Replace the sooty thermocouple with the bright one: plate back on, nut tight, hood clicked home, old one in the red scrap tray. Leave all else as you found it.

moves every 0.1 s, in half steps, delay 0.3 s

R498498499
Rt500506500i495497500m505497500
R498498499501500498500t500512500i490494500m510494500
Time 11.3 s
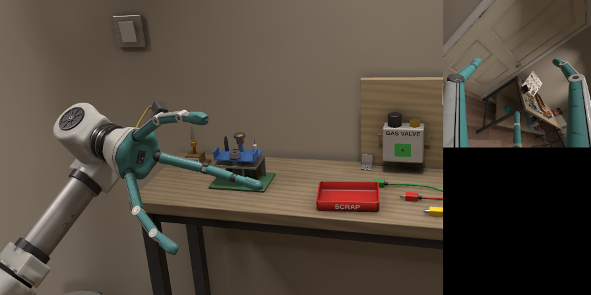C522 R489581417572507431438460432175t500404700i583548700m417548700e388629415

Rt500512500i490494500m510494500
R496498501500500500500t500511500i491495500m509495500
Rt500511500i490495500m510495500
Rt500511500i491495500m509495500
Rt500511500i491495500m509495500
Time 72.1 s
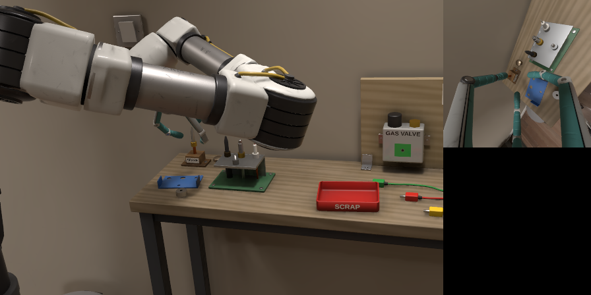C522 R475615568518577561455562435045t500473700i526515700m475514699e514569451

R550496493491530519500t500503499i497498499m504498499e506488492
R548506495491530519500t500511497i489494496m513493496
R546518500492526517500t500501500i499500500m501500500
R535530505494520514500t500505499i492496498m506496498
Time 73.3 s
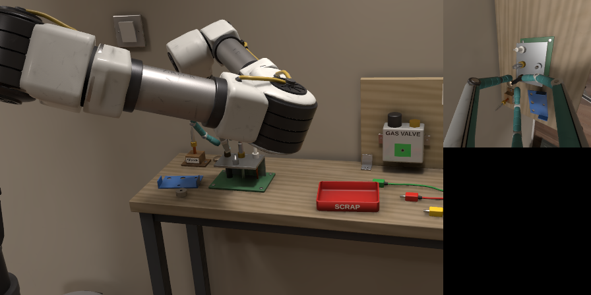C522 R491626567518586548427544447026t500481699i516510699m484510699e513570451

hold
hold
R498498499500502500500t500505500i496498500m503498500
hold
Rt500505500i496498500m503498500
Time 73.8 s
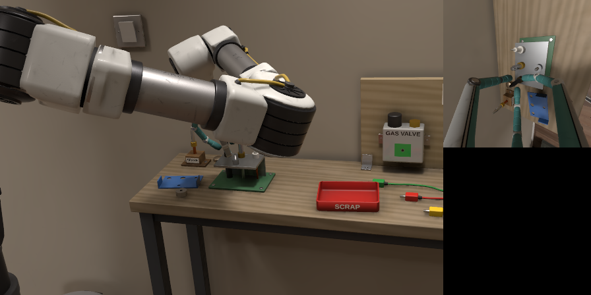C522 R491627568518586548427544447026t500481699i516510699m484510699e513571451

Rt500505500i496498500m503498500
Rt500505500i496498500m503498500
Rt500505500i496498500m503498500
Rt500501500i501500500m503498500
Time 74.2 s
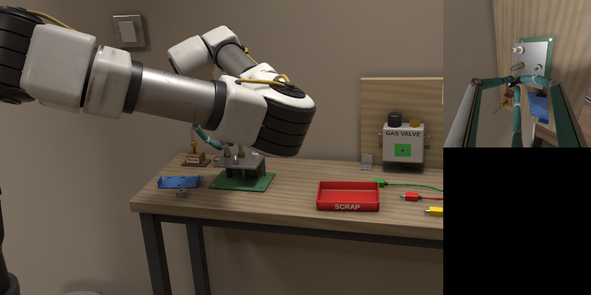C522 R491627568518586548427544448015t500487699i512507699m487508699e513571451

Ri501500500m503498501
Rt500501499i499499499m499500500
Rt500506498i493496498m504497498
Rt500508497i490494496m508496496
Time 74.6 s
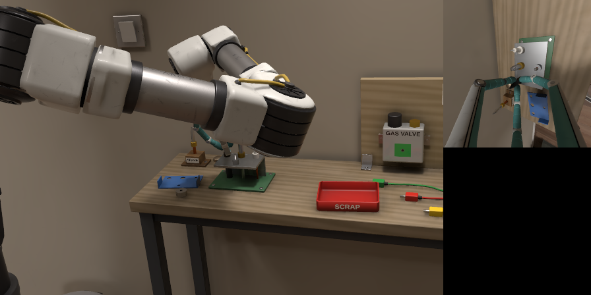C522 R491627568518586548427544448010t500490700i511507700m490506700e513571451

Ri491494497
R498484501t500507498
R498462501
R496434501t500506498
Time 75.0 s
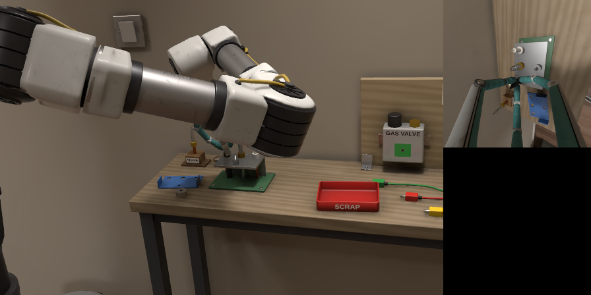C522 R492627568518586548427544448008t500491699i510507699m491505699e513571451

R496414501i491492496
R501396498502504499500
R508384492502508499500t500507498i489491496m509495497
R526392481502522499500t500508497i488491495m510494496
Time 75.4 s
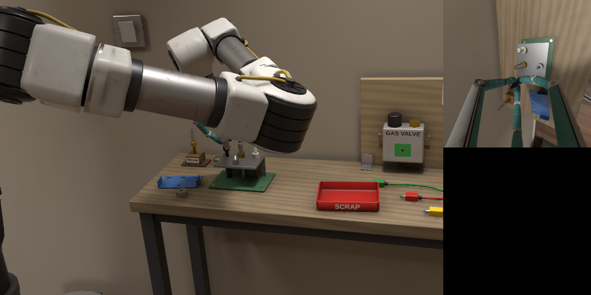C522 R492620568518586548427544448009t500492699i510507699m491506699e513569452

R550424463501538498500t500505498i493498498m507495497
R572460451501552498500i493500498e512472476
R586486443501560496500t500504499m507494497
R590500442501564496500
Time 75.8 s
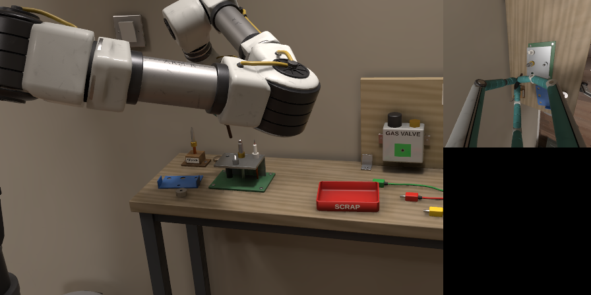C522 R495604565522586547422545455005t500493698i508503698m491506699e515562453

R592504442503564495500
R592504442503564495500
R592504442503564495500
R592504442501566496500
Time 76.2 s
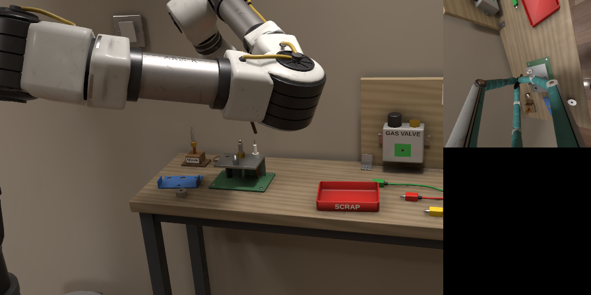C522 R511603556538585537413546483005t500493699i508504699m490505699e517560449

R592506444501566496500
R597510445503564495500
R602518441503560495500
R603532437503552495500
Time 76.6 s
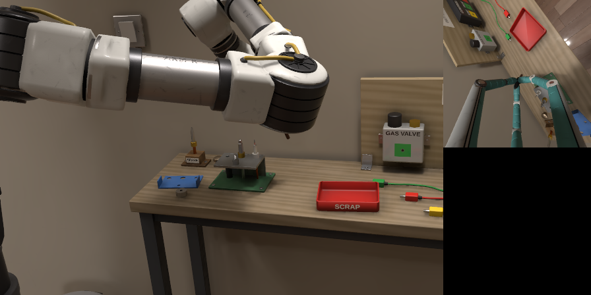C522 R527604546550583523414548515005t500493699i508504699m490505699e517560447

R602548435501540496500i493499498m509496497
R597562438499526498500
R586570443
R574564453
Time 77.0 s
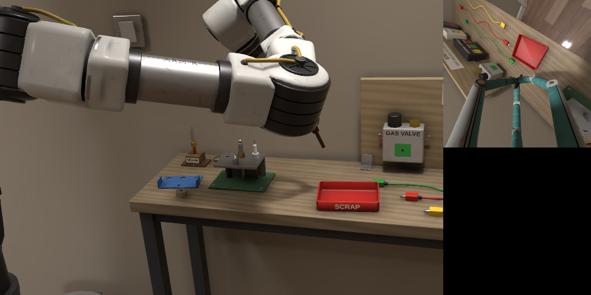C522 R544608536557582508423549540005t500493699i508505699m490505699e517561443

R558556461m510495496
R540538472
hold
hold
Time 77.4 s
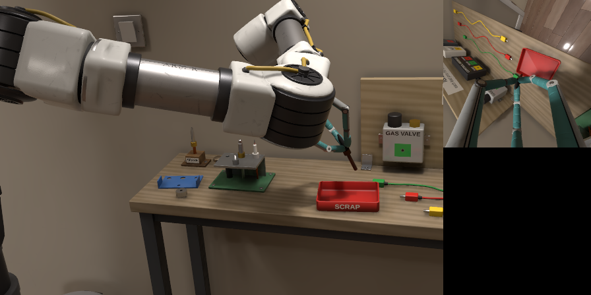C522 R557619527557582504425550545005t500493699i508505699m490505699e517562435

R499500498
hold
hold
R496518501
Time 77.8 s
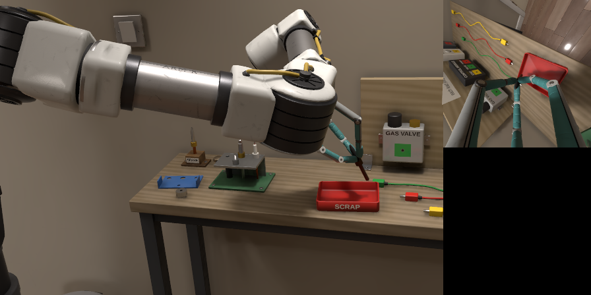C522 R560622526557582504425550544005t500493699i508505699m490505699e517563433

R494538502e498506501
R484554502e496512501
R471556500e494518500
R458552499
R451550497
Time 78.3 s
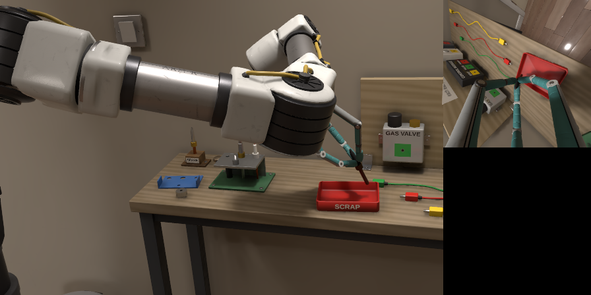C522 R560627526557582504426550545005t500493699i508505699m490505699e517564433

R460550497
R470548498
R483536498
hold
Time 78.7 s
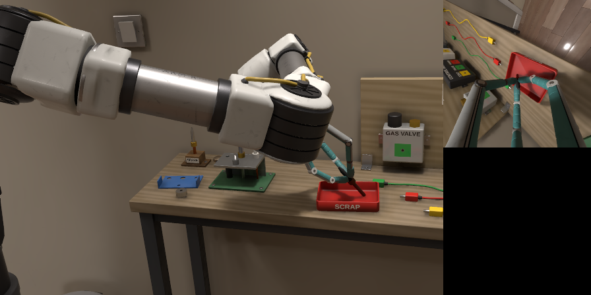C522 R553636526557582504426550544005t500494699i508505699m490505699e516567434

Rt499502499i491498496m510495496
hold
hold
Rm510496496
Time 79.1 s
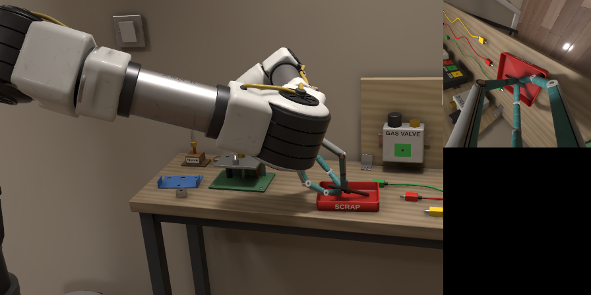C522 R551640525557582504426550544005t500494698i509506700m490505699e515569434

R498498499502502499500t500501500i495499498m505498498
Rt500500501i500500501m500500501
Rt500499500i501500500m499500500
R498496501500500500500t500498500i501501500m499501500
Rt500497499i501501499m499501499
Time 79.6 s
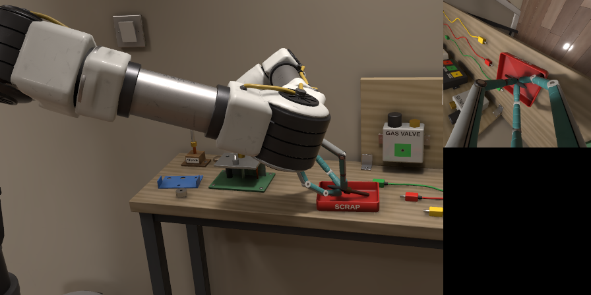C522 R551641525557582504426550545007t500494698i509506700m490505699e515569433

R496496501500500500500t500497500i502502500m498501500
Rt500490501i507504500m493504500
Rt500489501i507503500
Rt500491501
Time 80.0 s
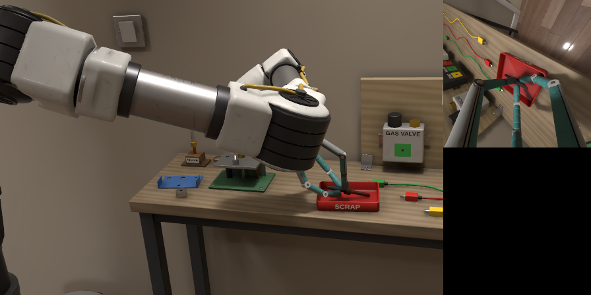C522 R552640525557582504426549545012t500491698i511508700m488506699e515569434

R498496499m499502501
hold
hold
hold
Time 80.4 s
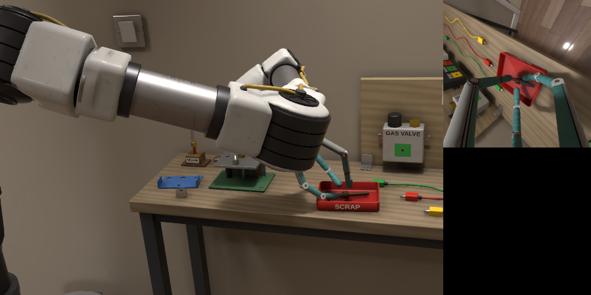C522 R551640526557582504426549545029t500479699i518511700m481510699e515569434

hold
R498470501t500501500i498499499m503498499
R496438501t500505499i492495498m508495498
R492398502502500499500t500501500i498499500m502498499
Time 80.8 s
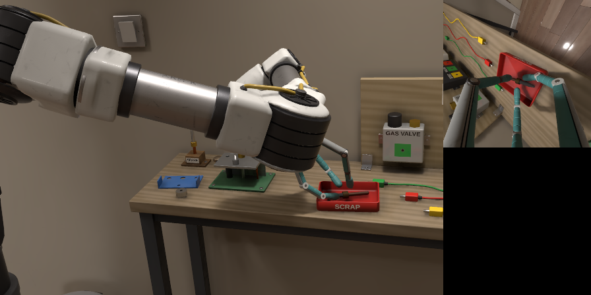C522 R551640525557582504426549545029t500479699i518511700m482511700e515569433

R483376505505496503500t500505499i494496499m506497499
R461372517515488508500t500498501i504502501m496502501
R435384528525480514500
R409406539536470519500
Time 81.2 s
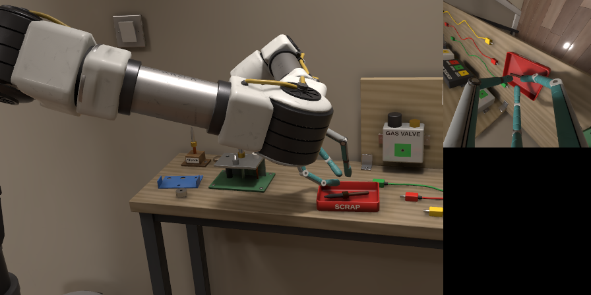C522 R551628526557582505426549546020t500482699i513508699m487507698e516565433

R393426548541466522500e502474439
R382442555542460524500
R381450564540460524500
R383460571529456523500
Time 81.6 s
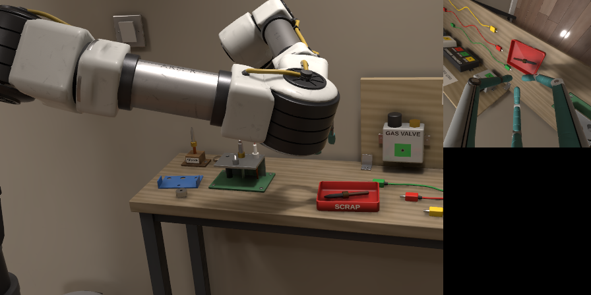C522 R539613533548584526416535542026t500481700i517510699m483509699e517560426

R385470581518454520500
R388480593502452516500
R393490602489450511500
R396502611477448506500
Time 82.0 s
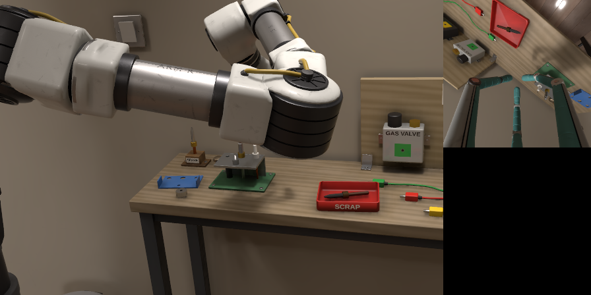C522 R519606545529582549405518526026t500481700i517510699m483509699e517560424

R399510615467448501500
R400514619460446498500
R402516620457446495500
R403516622455446496500
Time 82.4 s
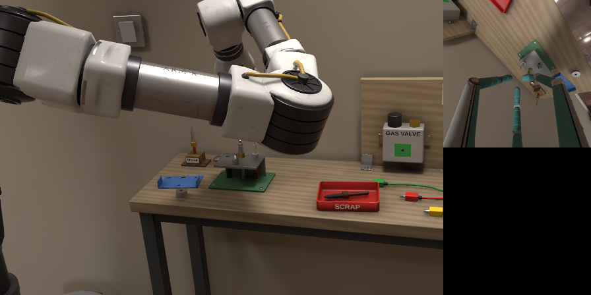C522 R502606561511588547401514498026t500481700i517510699m483509699e516565445

R403518622455446496500
R401518622455448496500
R402522618457448495500
R414534602464454495500
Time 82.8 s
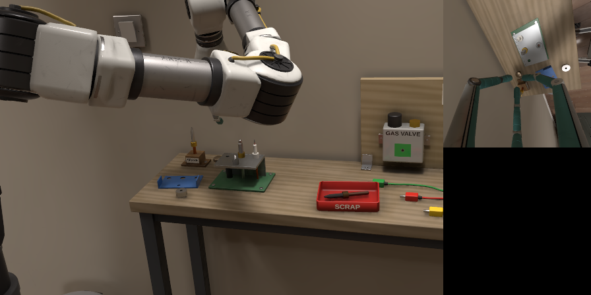C522 R487610579502597526407511466026t500481700i517510699m483509699e507562477

R431550581472464495500
R455564549482476496500
R478570525
R492566508
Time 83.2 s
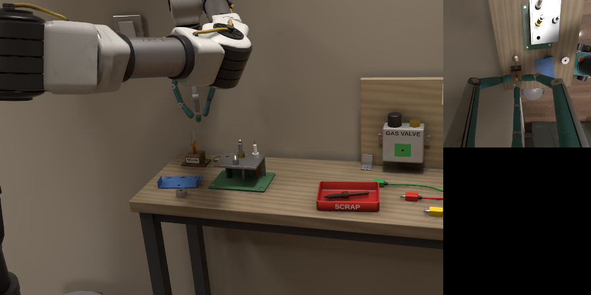C522 R473615595499600504419502441026t500481700i517510699m483509699e488555505

R498558501
R498538499
R498520499
hold
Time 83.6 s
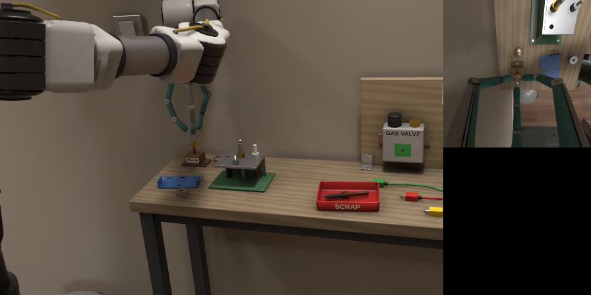C522 R470626598500600500423500437026t500481700i517510699m483509699e482557509

hold
hold
hold
R496496499500502500500t500505500i496498500m504498500
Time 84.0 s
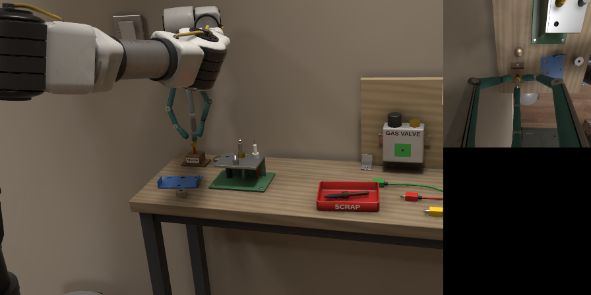C522 R470629598500600500423500437026t500481700i517510699m483509699e482559509

hold
Rt500505500i496498500m504498500
R496498499500500500500t500505500i496498500m504498500
Rt500505500i496498500m504498500
Rt500505500i496498500m504498500
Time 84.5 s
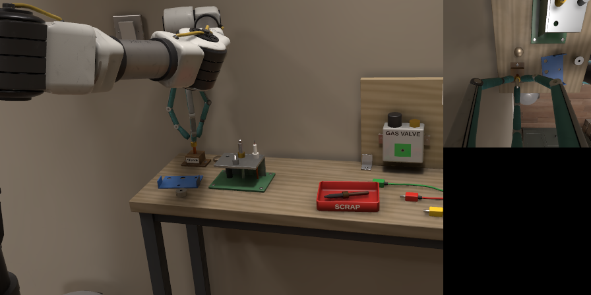C522 R470629598500600500422500437017t500486700i513508699m487507699e481559509

Rt500505500i496498500m504498500
Rt500506500i496497500m504498500
Rt500504498i496497498m504497498
Rt500507496i490494495m510494495
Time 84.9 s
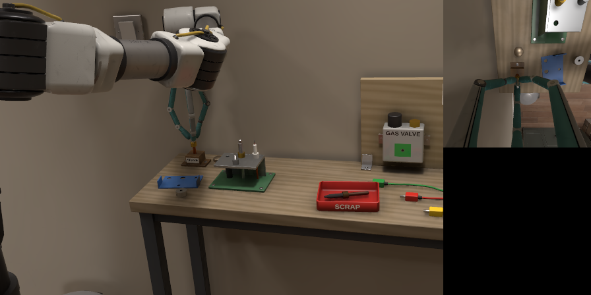C522 R470629598500600500422500437007t500491700i509506700m491505700e481559509

Rt500511494i484490492m516490492
Ri485491493m515491493
R498484499t500511496
R498464499
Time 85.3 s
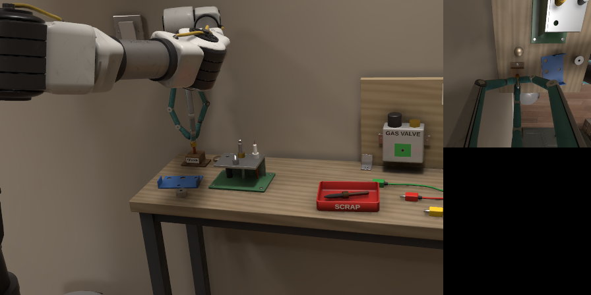C522 R470629598500600500422500437005t500493699i508505699m492505699e481559509

R498434499
R498406499
R509398481
R532414450
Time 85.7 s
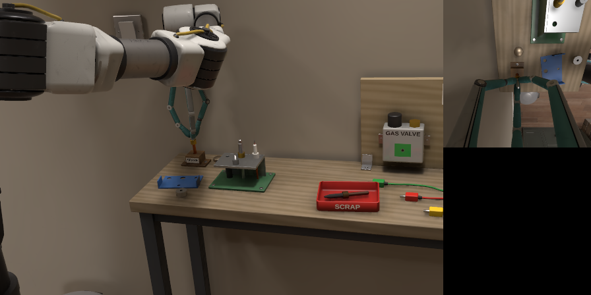C522 R470625598500600500422500437004t500493698i508505699m492505699e482557509

R556444418
R575474395
R581494387498502501500
R577504388
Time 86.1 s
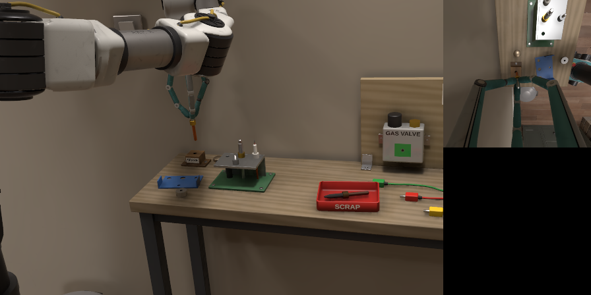C522 R474612593500600501422501437004t500493698i508505699m492505699e489552504

R566506401
R555506419
R536504442
R520500468i485492494m515492494
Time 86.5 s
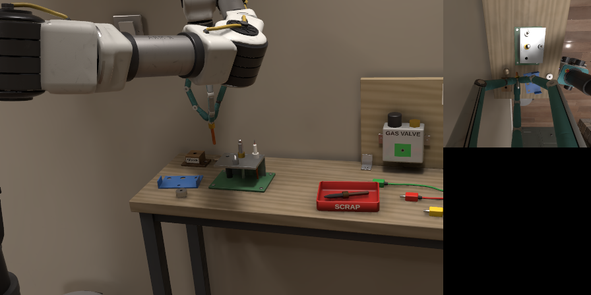C522 R487612575500600501422500438004t500493698i508505699m492505699e502555488

hold
hold
hold
R498498499
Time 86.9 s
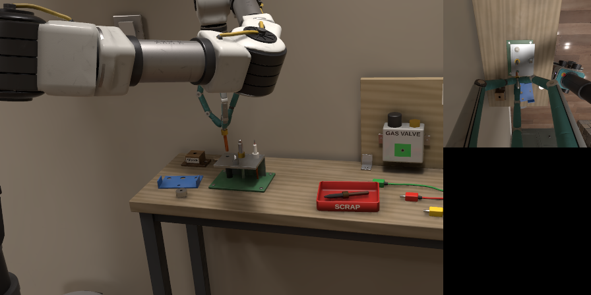C522 R492612568500600500422500438004t500493698i508505699m492505699e506556482

R498502501499500502500
R501508502497500505500
R501512502495500505500
R501514502495500505500
R498512501t500510497i484493493m516492493
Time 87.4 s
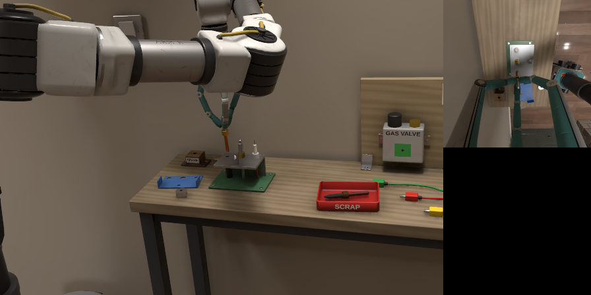C522 R492613568499600500422499438004t500493698i508505699m492505699e506556482

R498512501
R498512501
R498514501
R498514499
